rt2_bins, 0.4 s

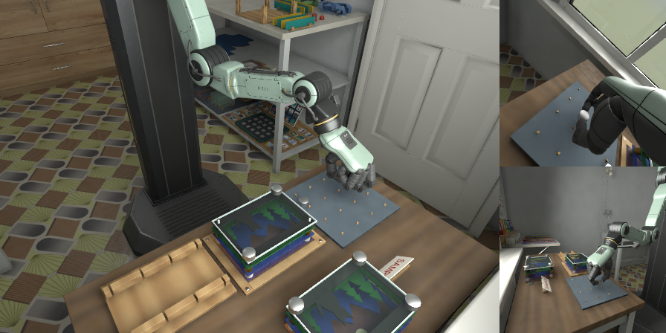R 677 172 754, 0 0 -100, 97 23 0, 9, tips 22 36 128, 24 74 131, 8 54 76, -13 51 67. Base. Camera 1057 -388 1304, -65 45 -61, 57 82 1

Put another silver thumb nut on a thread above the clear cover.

0 144 87 149 127 128 205 255 128 128 128 128 128 128 128 128 128 128 128 128 128 128 128
